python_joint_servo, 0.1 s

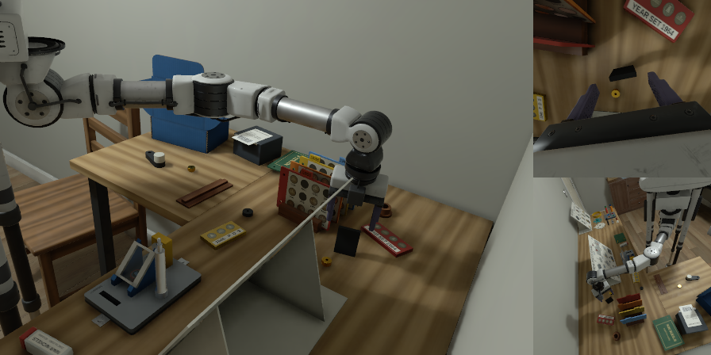R joints 9 91 89 53 98 95 -108, 816 -364 100, 11 12 -99, 73 -68 0, 82. Torso joints 618. Base. Camera 271 -954 606, 42 77 -48, 89 -44 9
arm.servo_j([0.153, 1.597, 1.548, 0.925, 1.716, 1.655, -1.889])
arm.gripper.move(0.082)
torso.move(0.618)
base.move(0.000, 0.000, 0.000)

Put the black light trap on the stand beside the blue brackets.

arm.servo_j([0.152, 1.593, 1.550, 0.924, 1.718, 1.651, -1.893])
